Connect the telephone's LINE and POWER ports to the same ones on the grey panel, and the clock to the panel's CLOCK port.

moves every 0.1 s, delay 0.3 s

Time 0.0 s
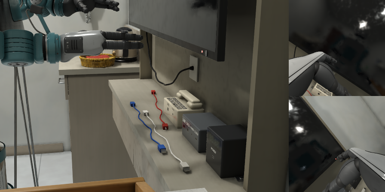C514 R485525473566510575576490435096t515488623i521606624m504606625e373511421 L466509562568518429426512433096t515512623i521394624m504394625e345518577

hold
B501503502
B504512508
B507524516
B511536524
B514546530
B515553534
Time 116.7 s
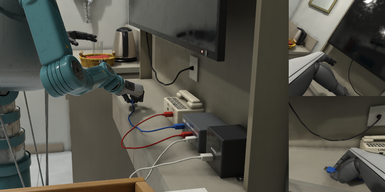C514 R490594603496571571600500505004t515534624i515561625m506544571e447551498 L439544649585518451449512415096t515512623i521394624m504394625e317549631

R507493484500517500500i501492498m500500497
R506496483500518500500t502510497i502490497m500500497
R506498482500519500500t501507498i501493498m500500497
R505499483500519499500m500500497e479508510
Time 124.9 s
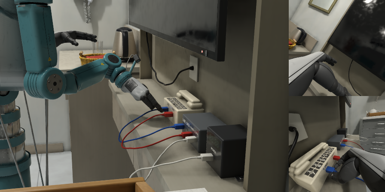C514 R512591564569570518522504403008t517531625i516564625m507545562e428561524 L439545649585518451449512415096t515512623i521394624m504394625e317549631

Rm500499508
R500499500m500498505
Rm500499504
R500497500i499500500m500499503
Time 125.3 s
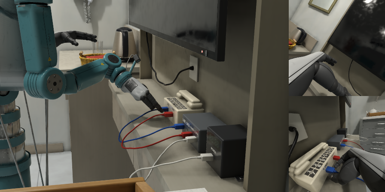C514 R512591564569570518522504403011t516528625i516566626m507544567e428561524 L439545649585518451449512415096t515512623i521394624m504394625e317549631

R499495500
R496491499m499501502
R491488498
R485485497
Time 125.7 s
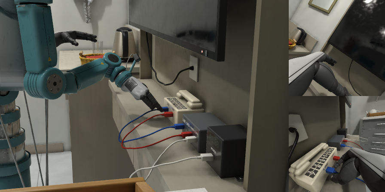C514 R512590564568571518522504403011t516528625i515566626m507542572e428561524 L439545649585518451449512415096t515512623i521394624m504394625e317549631

R479482496m500501501
R473482494
R470484493e482499489
R471487494e484498489
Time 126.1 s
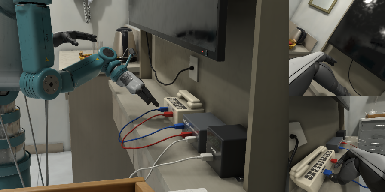C514 R507585563569570519522504403011t516528625i515566626m506543573e426561523 L439545649585518451449512415096t515512623i521394624m504394625e317549631

R476489495e486498492
R482492496e489498495
R488495498
R494497499
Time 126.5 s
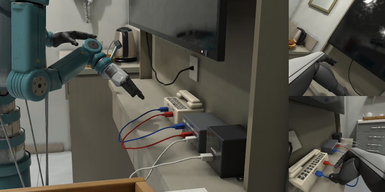C514 R495578560568571519522504403012t516528625i515566626m506544574e418561519 L439545649585518451449512415096t515512623i521394624m504394625e317549631

hold
hold
hold
hold
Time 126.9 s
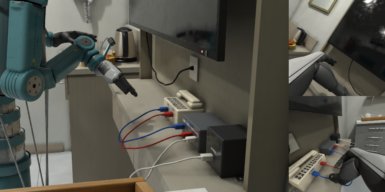C514 R491576560569570518522504403012t516528625i515566626m506544574e414560517 L439545649585518451449512415096t515512623i521394624m504394625e317549631

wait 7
R501500500
hold
hold
hold
hold
hold
